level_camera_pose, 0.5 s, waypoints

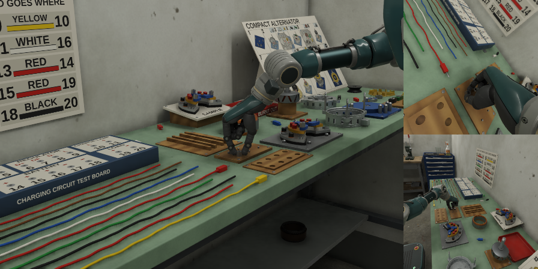R 78 351 1126, 0 100 0, -98 0 20, 2, tips 15 34 124, 16 57 125, 7 44 70, -10 40 62, -21 40 56. Base. Camera 368, -1 27 96, 100 4 0
R519588531500600500402500520002t500500500i500500500m500500500r500500500l500500500 B500500500

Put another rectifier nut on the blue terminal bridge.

R520585532500600500402500520000t501512496i502489497m500500494r500501496l500501496
